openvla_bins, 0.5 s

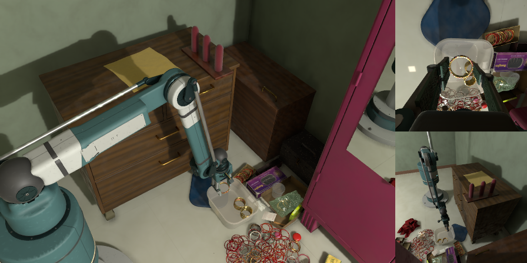R 145 311 1964, 12 62 77, 83 -50 27, 68. Camera 1807, 1 -70 -71

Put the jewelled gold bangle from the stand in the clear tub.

128 128 128 128 128 128 176
